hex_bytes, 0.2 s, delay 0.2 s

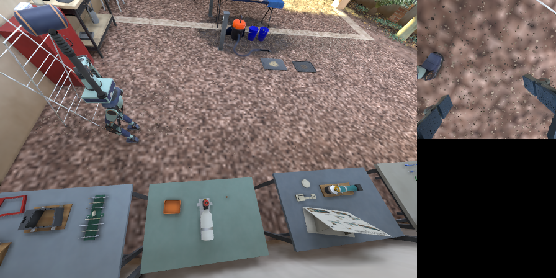R -1278 1667 1521, 0 100 -1, -77 1 64, 138. Base. Camera 2117, 9 88 46, 99 -10 0

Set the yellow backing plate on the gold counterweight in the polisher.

80080080080080080000085B80B8E6
